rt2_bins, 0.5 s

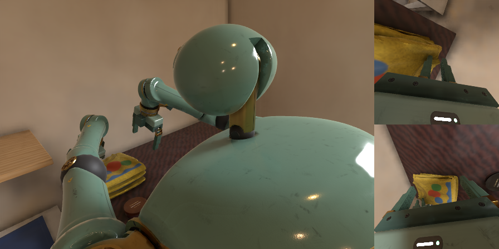R 597 -129 164, 37 3 -93, -92 -9 -37, 110. L 758 45 77, 55 8 -83, 82 11 56, 22. Base. Camera -72 265 487, 69 -64 -35, -70 -72 -6

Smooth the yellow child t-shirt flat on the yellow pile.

0 128 128 128 128 128 128 0 128 128 124 128 128 128 204 128 128 128
